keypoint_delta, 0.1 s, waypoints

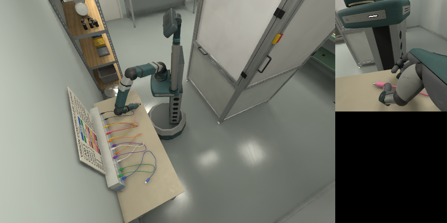R -312 1246 890, -3 66 75, 100 0 4, 18, tips 17 24 107, 17 70 108, 7 44 74. Base. Camera 1283, 1 84 54, 100 -1 0

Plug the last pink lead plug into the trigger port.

R501511516508501500492500499t500506499i501494499m500500500 B500500500
